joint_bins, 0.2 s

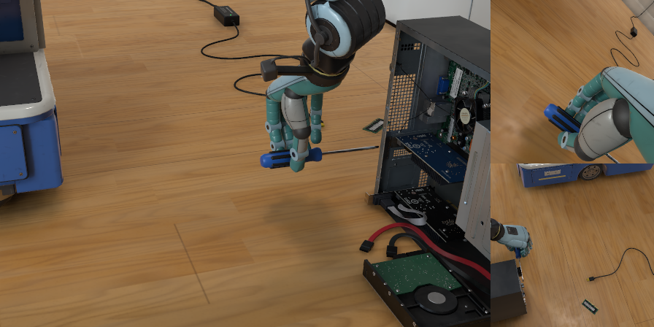R joints -65 93 17 44 40 49 -153, 439 606 94, 7 5 -100, -99 -7 -8, 19, tips 18 38 148, 25 75 149, 4 74 149, -14 71 145, -33 71 130. Camera 1283 235 573, -83 29 -47, 32 95 3

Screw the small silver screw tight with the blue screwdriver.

117 117 134 141 110 95 149 7 128 128 128 128 128 128 128 128 128 128 128 128 128 128 128
